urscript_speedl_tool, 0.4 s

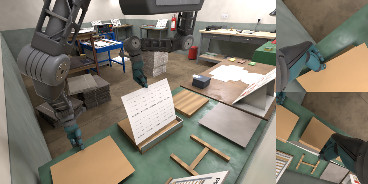R 24 351 639, 50 54 -67, -24 83 49, 0, tips 15 37 125, 17 51 125, 7 44 66, -10 42 59. L -315 613 477, 48 57 -67, 39 -82 -42, 3, tips 15 -34 124, 16 -60 124, 6 -44 73, -10 -40 65. Base. Camera 1465, -2 51 86, 100 4 0

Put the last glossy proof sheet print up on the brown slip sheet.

speedl(in_tool([-0.062, 0.052, 0.032, -0.02, 0.01, 0.00]), a=5) # right
rq_move(255) # right
set_thumb([0.000, 0.000, 0.000]) # right
set_index([0.000, 0.000, 0.000]) # right
set_middle([0.000, 0.000, 0.000]) # right
set_ring([0.000, 0.000, 0.000]) # right
speedl(in_tool([-0.002, 0.010, 0.015, 0.00, 0.00, 0.00]), a=5) # left
rq_move(249) # left
set_thumb([0.000, 0.002, 0.002]) # left
set_index([0.000, 0.000, 0.002]) # left
set_middle([-0.002, 0.000, 0.004]) # left
set_ring([0.001, 0.000, 0.001]) # left
set_base([0.000, 0.000, 0.000])
